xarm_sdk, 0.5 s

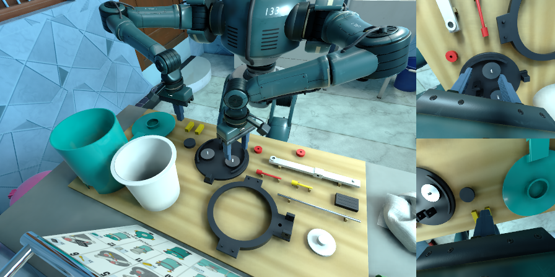R 375 -177 101, 0 0 -100, -6 -100 0, 0. L 435 58 72, 0 0 -100, 88 -48 0, 59. Base. Camera 874 213 583, -62 -36 -70, -42 90 -9
right.set_servo_cartesian([374.5, -176.5, 100.9, 179.9, -0.1, -3.4])
right.set_gripper_position(0)
left.set_servo_cartesian([434.5, 57.9, 72.1, 179.8, -0.1, 61.4])
left.set_gripper_position(458)
base.move(0.0, 0.0, 0.0)

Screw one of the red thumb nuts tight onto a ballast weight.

right.set_servo_cartesian([374.5, -176.3, 101.1, 179.9, -0.1, -3.4])
right.set_gripper_position(3)
left.set_servo_cartesian([366.4, 106.8, 54.9, 179.9, 0.0, 73.5])
left.set_gripper_position(365)
base.move(-0.1, 0.1, 0.0)
